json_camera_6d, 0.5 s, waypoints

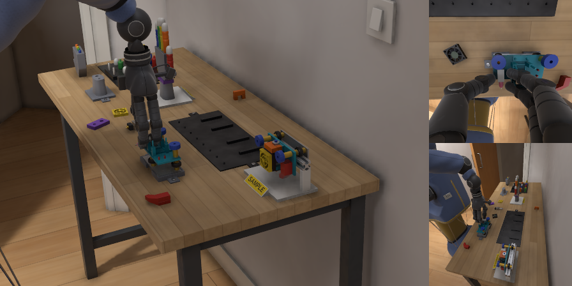R -162 -17 1676, 6 92 39, 34 35 -87, 20, tips 0 -22 177, 15 21 178, -15 21 178. Base. Camera 759, -5 -90 -42
{"arm": {"position": [-0.162, -0.017, 1.676], "rotation": [0.938, -0.182, 0.295, 0.342, 0.345, -0.874], "gripper": 0.020, "thumb": [0.000, -0.022, 0.177], "index": [0.015, 0.021, 0.178], "middle": [-0.015, 0.021, 0.178]}, "base": [0.000, 0.000, 0.000]}

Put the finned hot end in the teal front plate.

{"arm": {"position": [-0.164, -0.042, 1.664], "rotation": [0.938, -0.182, 0.295, 0.342, 0.345, -0.874], "gripper": 0.020, "thumb": [0.000, -0.021, 0.177], "index": [0.015, 0.021, 0.178], "middle": [-0.015, 0.021, 0.178]}, "base": [0.000, 0.000, 0.000]}
